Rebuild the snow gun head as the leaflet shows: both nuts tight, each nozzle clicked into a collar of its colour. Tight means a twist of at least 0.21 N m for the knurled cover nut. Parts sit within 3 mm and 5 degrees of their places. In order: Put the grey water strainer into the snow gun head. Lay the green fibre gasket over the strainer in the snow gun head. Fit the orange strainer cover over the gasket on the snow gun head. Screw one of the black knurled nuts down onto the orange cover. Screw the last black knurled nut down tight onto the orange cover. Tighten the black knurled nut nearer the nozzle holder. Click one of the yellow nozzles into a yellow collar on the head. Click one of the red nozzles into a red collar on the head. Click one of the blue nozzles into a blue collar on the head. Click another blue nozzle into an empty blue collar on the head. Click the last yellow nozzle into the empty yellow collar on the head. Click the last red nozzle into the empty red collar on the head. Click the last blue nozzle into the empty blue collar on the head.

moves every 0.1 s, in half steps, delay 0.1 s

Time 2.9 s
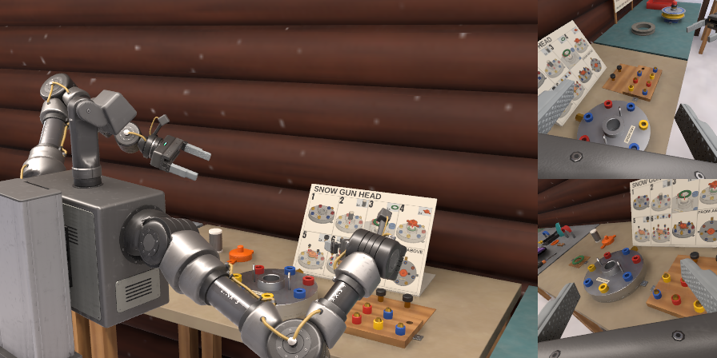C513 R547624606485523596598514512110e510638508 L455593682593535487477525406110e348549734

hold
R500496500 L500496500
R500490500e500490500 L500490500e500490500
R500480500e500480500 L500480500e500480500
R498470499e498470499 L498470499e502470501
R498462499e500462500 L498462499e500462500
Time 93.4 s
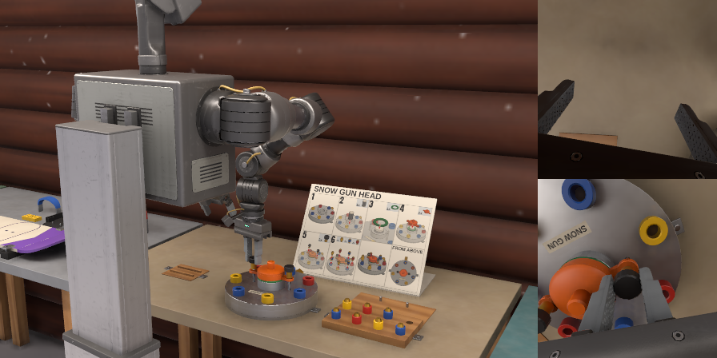C513 R488668699500600501429500571027e527558676 L462654767529588536578500437110e393560766

R500500500500610500500
R500500500500610500500
R500500500500610500500
R501500498500608500500
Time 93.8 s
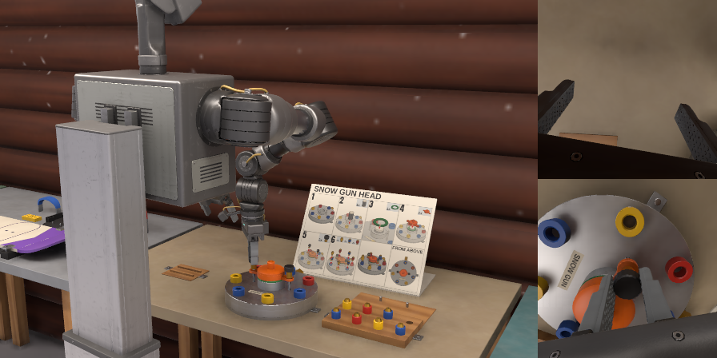C513 R488669699501600500490500599027e530563673 L462654767529588536578500437110e393560766

R500500497500610500500
R500500497500610500500
R500500497500612500500
R500500497500612500500
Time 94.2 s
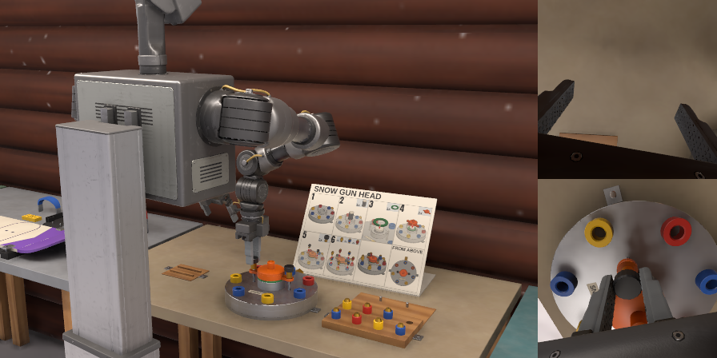C513 R488669700501600500562500578027e532570671 L462654767529588536578500437110e393560766

R498500496500608500500e507518490
R499500494500610500500e503508495
R498500496500610500500e503496500
R498500496500610500500e500500500
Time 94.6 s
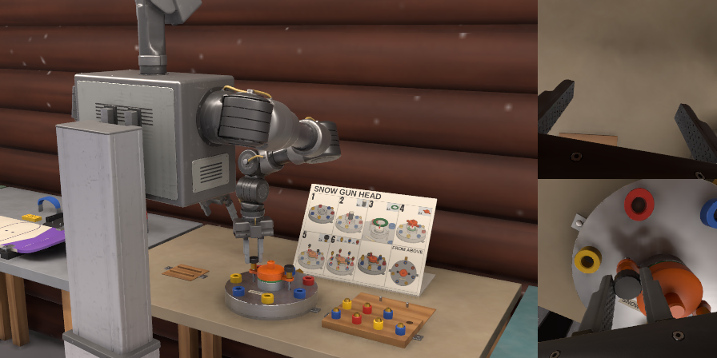C513 R488669700500600500599500511027e533574669 L462654767529588536578500437110e393560766

R496500495500608500500e500500500
R496500495500610500500e500502500
R496500495500610500500e499498502
R496500495500608500500e500500500
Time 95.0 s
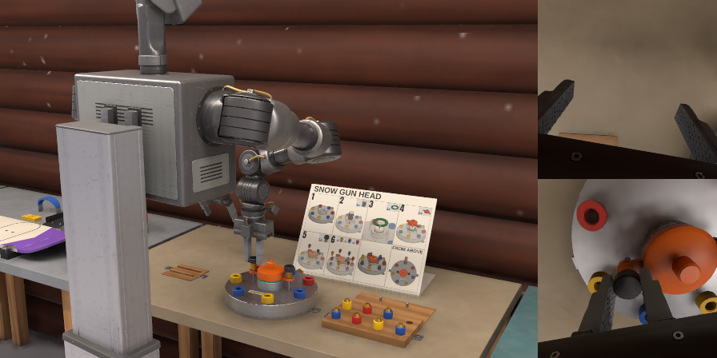C513 R489669700500600500578500438027e534574669 L462654767529588536578500437110e393560766

R495500497500608500500e499498502
R495500497500610500500e500500500
R495500497500610500500e498506499
R494500498500612500500e498504499
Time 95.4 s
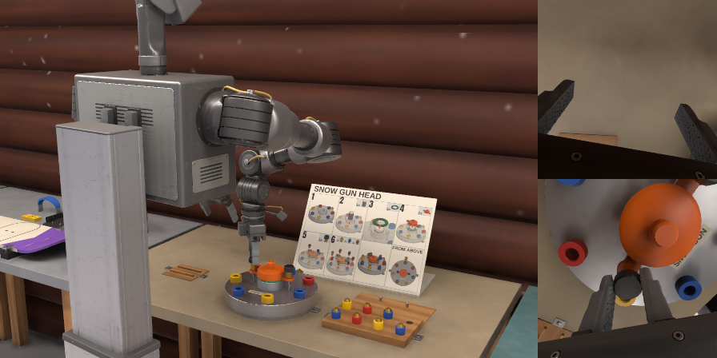C513 R489669699500600500513500401027e534574669 L462654767529588536578500437110e393560766

R494500498500612500500e497504500
R494500498500610500500e499498502
R496500499500610500500e500500500
R496500499500610500500e499498502
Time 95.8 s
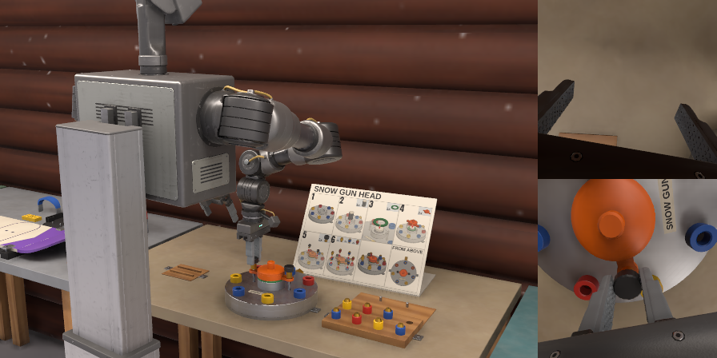C513 R489669699500600500439500421027e534574668 L462654766529588536578500437110e393560766

R496500499500610500500
R496500499500610500500e500500500
R497500500500612500500e500498500
R497500500500602500510
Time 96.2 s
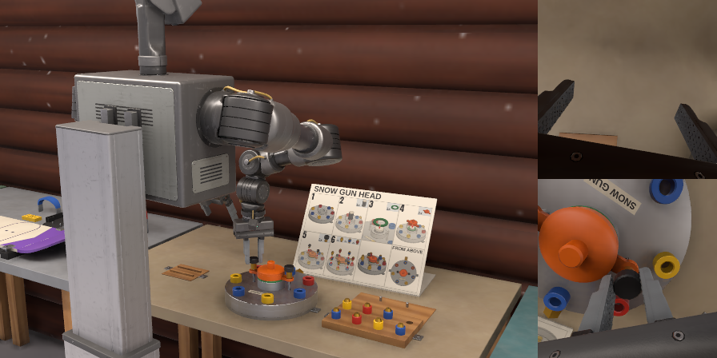C513 R489669699500600500401500487027e534575668 L462654767529588536578500437110e393560766

R497500500500564500500
R499500502500514500500
R500500500500454500500
R500500500500408500500
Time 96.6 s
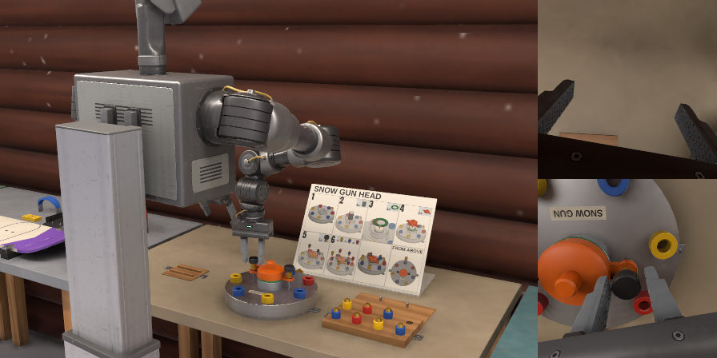C513 R488669699500600500405500533037e534577668 L462654767529588536578500437110e393560766

R500500500500386500500e496468512
R500500500500384500500
R500498500500384500500
R500500497500382500500e492466514
